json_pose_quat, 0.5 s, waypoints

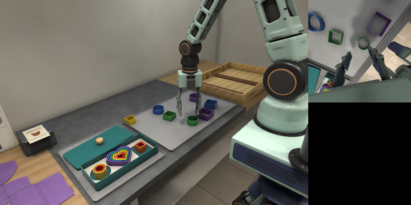R 392 -19 84, 0 1 -100, -69 -73 -1, 64. Base. Camera -110 632 535, 67 -60 -44, -68 -73 -6
{"arm": {"position": [0.392, -0.019, 0.084], "rotation": [0.004, -0.929, 0.370, 0.002], "gripper": 0.064}, "base": [0.000, 0.000, 0.000]}

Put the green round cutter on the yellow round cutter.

{"arm": {"position": [0.390, -0.046, 0.074], "rotation": [-0.001, -0.928, 0.373, 0.003]}, "base": [-0.001, 0.001, 0.000]}
